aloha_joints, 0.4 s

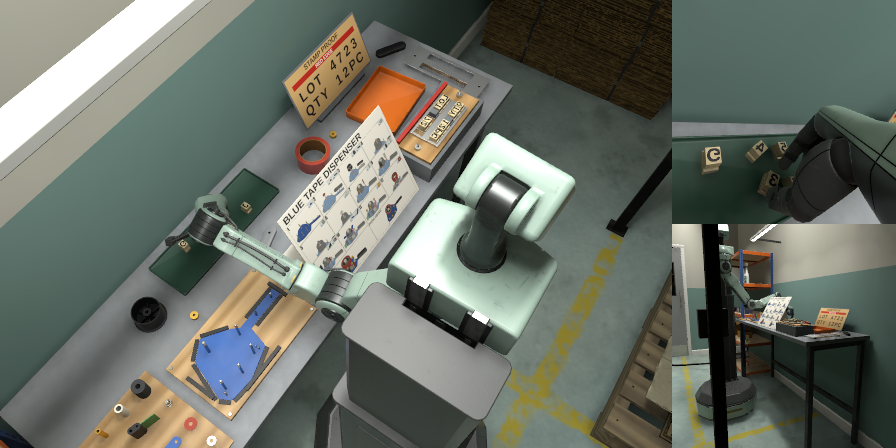R joints -100 33 78 -30 -87 50, 54 679 901, 2 1 -100, 70 71 2, 14, tips 19 33 149, 20 80 150, 8 52 90, -14 48 80. Torso joints 651. Base. Camera -392 -62 2296, 40 30 -87, 57 -82 -2
[-1.747, 0.569, 1.363, -0.531, -1.515, 0.872, 0.12, 0.019, 0.033, 0.149, 0.020, 0.080, 0.150, 0.008, 0.052, 0.090, -0.014, 0.048, 0.080, 0.651, 0.000, 0.000, 0.000]

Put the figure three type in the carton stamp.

[-1.746, 0.561, 1.330, -0.530, -1.475, 0.885, 0.09, 0.020, 0.036, 0.149, 0.021, 0.075, 0.150, 0.008, 0.052, 0.090, -0.014, 0.048, 0.079, 0.651, 0.000, 0.000, 0.000]
